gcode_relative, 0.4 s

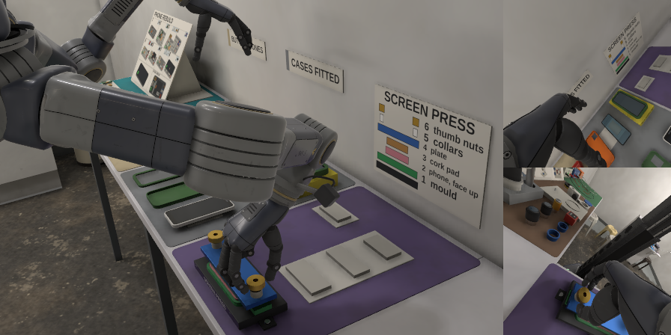R 375 -238 73, 0 0 -100, -100 5 0, 32, tips 15 23 124, 23 70 125, 6 71 125, -10 40 65, -21 38 58. L 556 251 312, 0 -1 -100, -95 31 0, 96, tips 15 12 123, 21 -106 124, 4 -106 125, -13 -107 122, -28 -104 102. Base. Camera 107 -877 610, 36 82 -44, 89 -44 -9

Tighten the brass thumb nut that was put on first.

T1 G91 G1 X-0.1 Y0.8 Z0.1 A-0.2 B-0.3 C36.7 S26.1
T1 M100 (thumb) 0.1 4.9 0.0
T1 M100 (index) 0.0 -4.1 0.0
T1 M100 (middle) 0.0 -4.1 0.0
T1 M100 (ring) 0.0 1.0 0.8
T1 M100 (little) -0.2 1.0 0.9
T2 G91 G1 X-0.1 Y0.3 Z0.0
